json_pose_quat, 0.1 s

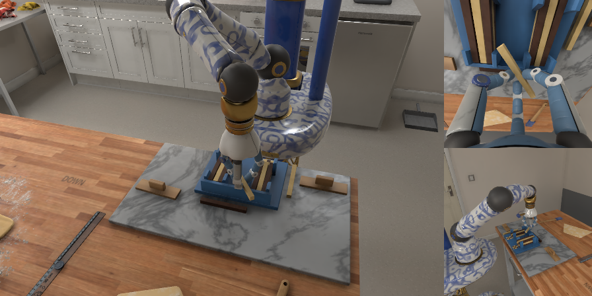R 485 6 93, 1 3 -100, 40 92 3, 14, tips 0 -15 146, 15 8 146, -13 6 146. Base. Camera 1013 133 625, -74 -24 -63, -29 96 -3
{"arm": {"position": [0.485, 0.006, 0.093], "rotation": [0.001, 0.204, 0.979, 0.014], "gripper": 0.014, "thumb": [0.000, -0.015, 0.146], "index": [0.015, 0.008, 0.146], "middle": [-0.013, 0.006, 0.146]}, "base": [0.000, 0.000, 0.000]}

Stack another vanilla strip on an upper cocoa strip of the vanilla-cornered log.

{"arm": {"position": [0.454, 0.016, 0.093], "rotation": [-0.008, 0.355, 0.935, 0.020], "gripper": 0.000, "thumb": [0.000, -0.014, 0.145], "index": [0.011, 0.007, 0.145], "middle": [-0.011, 0.006, 0.145]}}
